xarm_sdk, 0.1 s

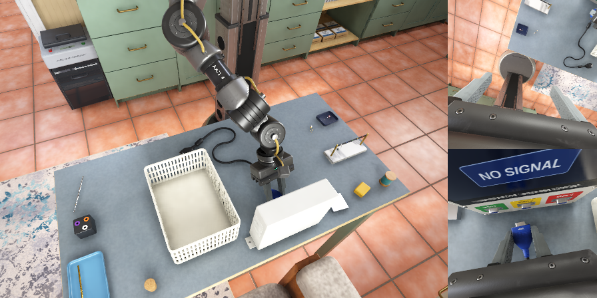R 615 -361 36, 46 -2 -89, -4 -100 0, 33. L 317 -13 465, 0 0 -100, 0 -100 0, 110. Camera 838 -693 730, -51 33 -80, 52 85 3
right.set_servo_cartesian([615.3, -360.5, 36.5, 179.9, -27.7, -2.4])
right.set_gripper_position(254)
left.set_servo_cartesian([317.0, -12.8, 464.7, -180.0, 0.0, 0.0])
left.set_gripper_position(850)

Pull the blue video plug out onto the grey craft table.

right.set_servo_cartesian([615.0, -378.6, 24.2, 180.0, -27.7, 0.1])
right.set_gripper_position(0)
left.set_servo_cartesian([316.7, -12.7, 464.7, -180.0, 0.0, 0.0])
